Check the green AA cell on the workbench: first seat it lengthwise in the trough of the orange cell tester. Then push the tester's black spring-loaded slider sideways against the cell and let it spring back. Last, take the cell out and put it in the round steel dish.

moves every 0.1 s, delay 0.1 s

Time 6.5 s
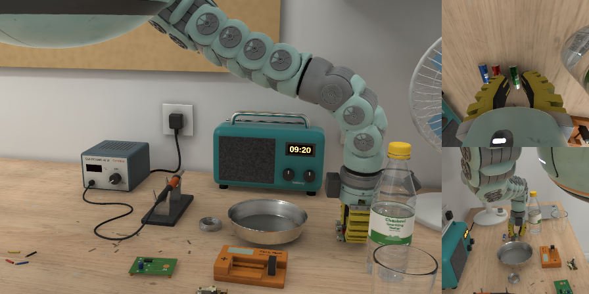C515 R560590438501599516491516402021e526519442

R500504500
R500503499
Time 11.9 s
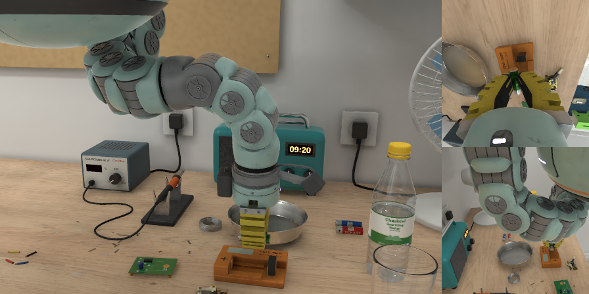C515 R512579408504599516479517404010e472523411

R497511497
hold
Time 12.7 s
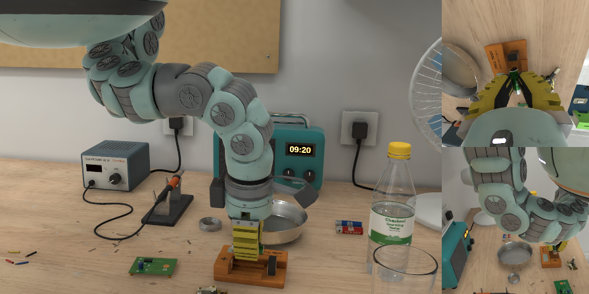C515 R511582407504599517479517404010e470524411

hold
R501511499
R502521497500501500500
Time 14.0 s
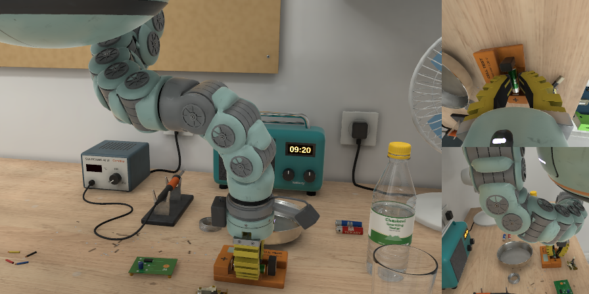C515 R512589406504598517478517404014e472528412

R500496501
R501495502498500500500
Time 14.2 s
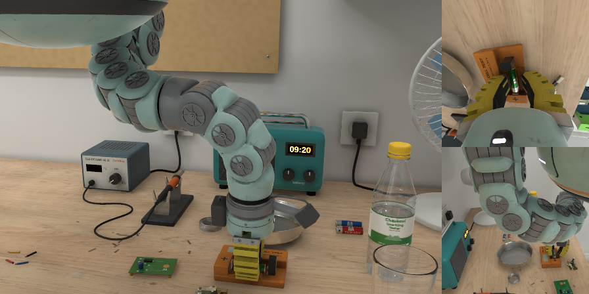C515 R512588406504598517478517404024e472528412

R503496503496500501500
R506498502
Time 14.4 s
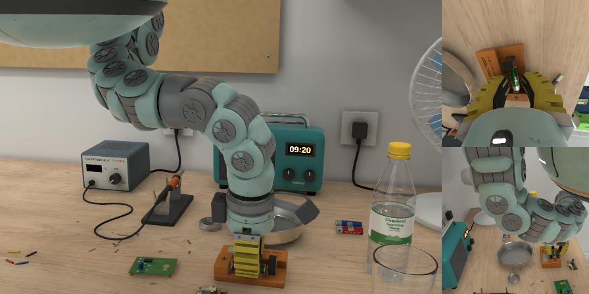C515 R512587407504599515478515404023e472527412

R508499501
R508500499
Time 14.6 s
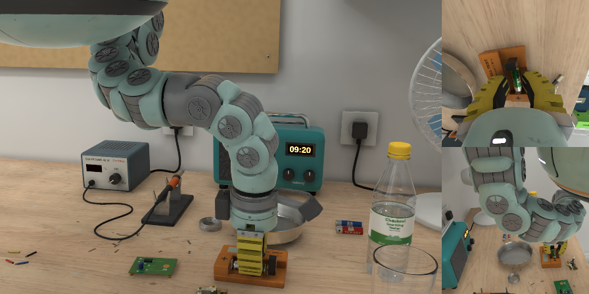C515 R513587407503599513478514404023e473527413

R508500499
R507500499
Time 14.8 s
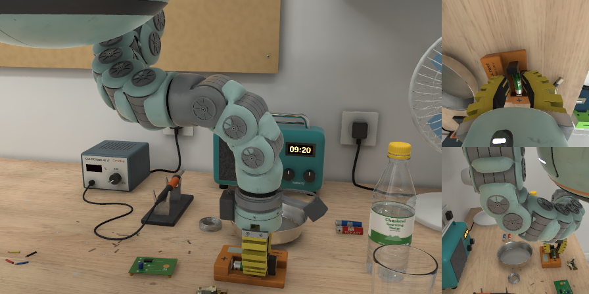C515 R515587407503599513478514404023e474527413

R505500499
R502501499
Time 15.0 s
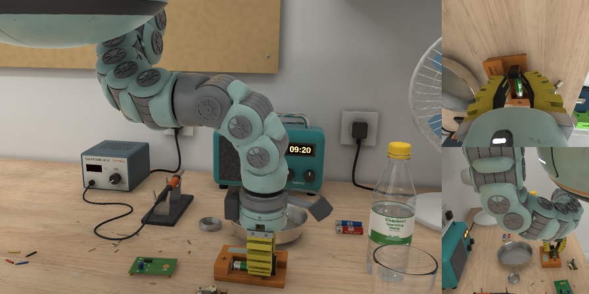C515 R517587407503599513478514403023e476527413

hold
hold
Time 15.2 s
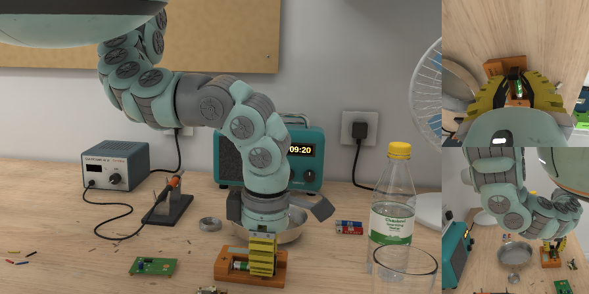C515 R517587406503599513478514403023e477527413

R500500500500500500486
hold
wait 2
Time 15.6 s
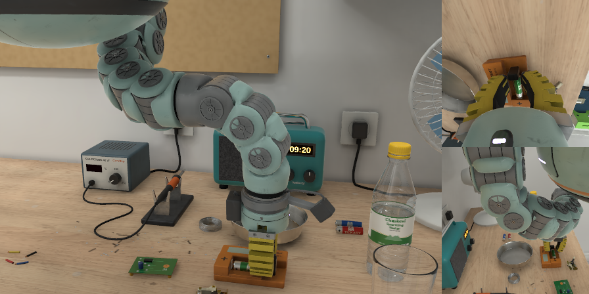C515 R517587406503599513478514403023e477527413

hold
hold
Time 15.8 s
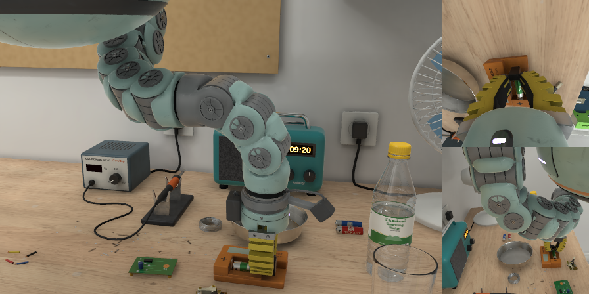C515 R517587406503599513478514403016e477527413

hold
R500500500500500500494
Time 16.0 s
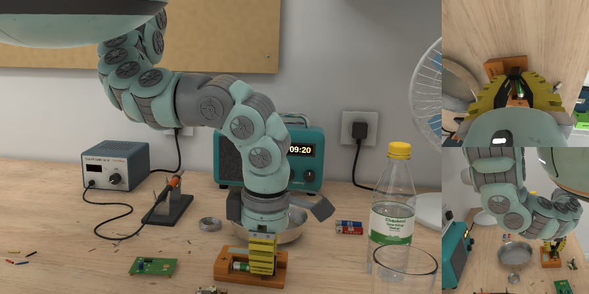C515 R517587406503599513478514403015e477527413

hold
R499502500
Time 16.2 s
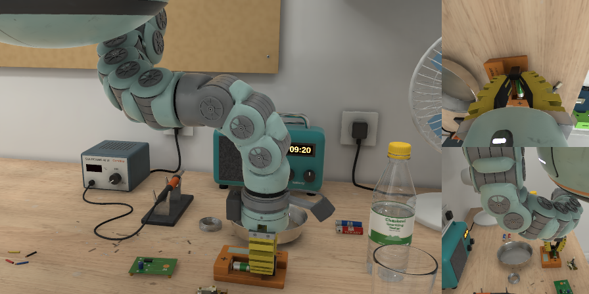C515 R517587406503599513478514403014e477527413

R499503500
R497503501
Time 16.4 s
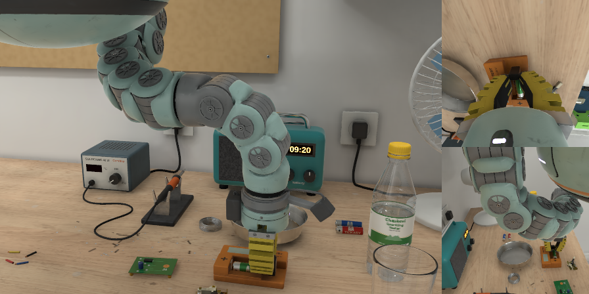C515 R517587406503599513478514403014e477527413

R494503501
R493503502500500500504
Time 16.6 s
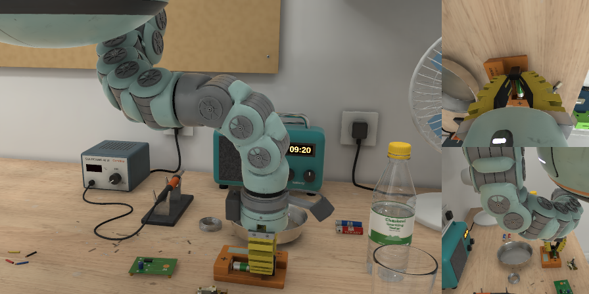C515 R516587407503599513478513403014e476527413

R494503502
R496503501
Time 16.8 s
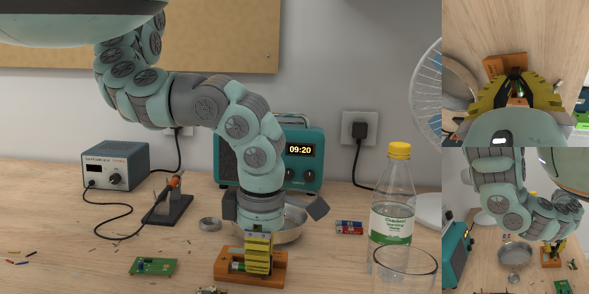C515 R515587407504599513478513403014e475527413

hold
hold
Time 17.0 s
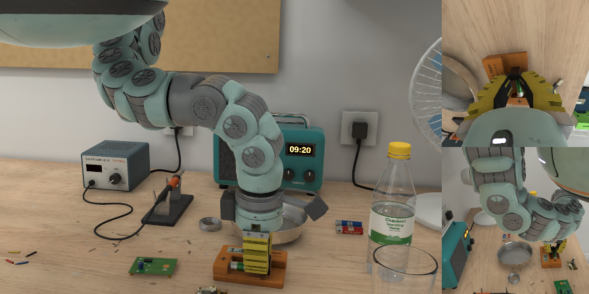C515 R515587407504599513478513403014e474527413

hold
hold
R498502500501500501513
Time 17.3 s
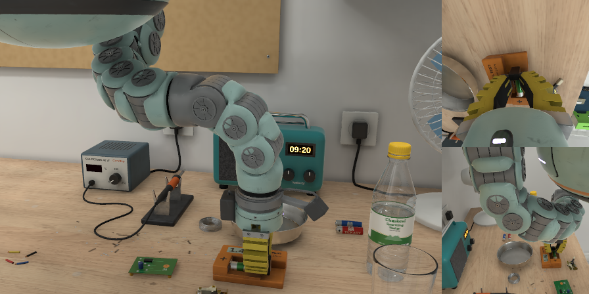C515 R515587407504599513478513403014e474527413

hold
R501500500
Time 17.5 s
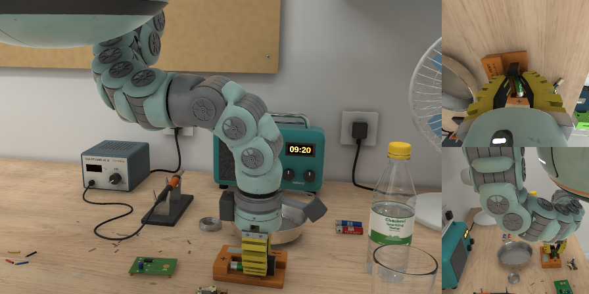C515 R514588407503599514478514404023e474527413

hold
R499499500502500499500
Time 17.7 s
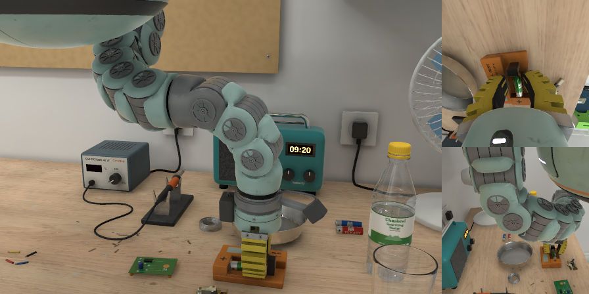C515 R514588407503599514478514404028e474527413

R496498499507500498500
R493498498511500497500
